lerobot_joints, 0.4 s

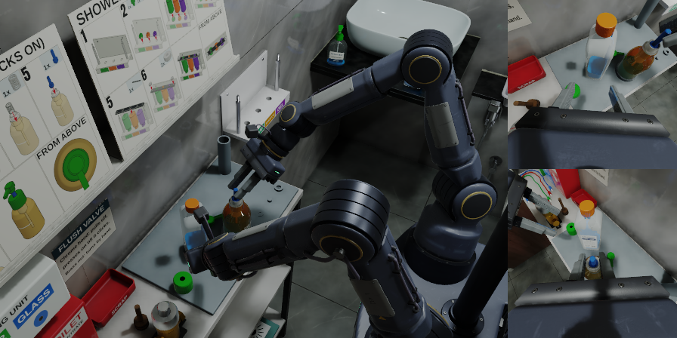R joints -34 34 -27 103 61 31 84, 538 -5 182, 39 59 -70, 83 -55 0, 24. L joints -19 25 -29 114 64 22 79, 524 164 143, 53 -39 -75, -59 -81 1, 65. Torso joints 542. Base. Camera 100 729 1098, 33 -63 -70, -88 -48 1
{"right_j1.pos": -33.7, "right_j2.pos": 34.1, "right_j3.pos": -26.8, "right_j4.pos": 102.9, "right_j5.pos": 60.9, "right_j6.pos": 30.5, "right_j7.pos": 83.6, "right_grip.pos": 22, "left_j1.pos": -19.5, "left_j2.pos": 25.5, "left_j3.pos": -28.6, "left_j4.pos": 114.0, "left_j5.pos": 63.9, "left_j6.pos": 22.3, "left_j7.pos": 78.9, "left_grip.pos": 59, "t1.pos": 541.6, "forward.pos": 0.0, "left.pos": 0.0, "turn_left.pos": 0.0}

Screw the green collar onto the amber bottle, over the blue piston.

{"right_j1.pos": -36.6, "right_j2.pos": 31.0, "right_j3.pos": -30.2, "right_j4.pos": 103.0, "right_j5.pos": 56.5, "right_j6.pos": 32.5, "right_j7.pos": 89.0, "right_grip.pos": 22, "left_j1.pos": -29.5, "left_j2.pos": 32.9, "left_j3.pos": -40.8, "left_j4.pos": 106.6, "left_j5.pos": 48.3, "left_j6.pos": 29.4, "left_j7.pos": 98.8, "left_grip.pos": 59, "t1.pos": 541.7, "forward.pos": 0.0, "left.pos": 0.1, "turn_left.pos": 0.0}
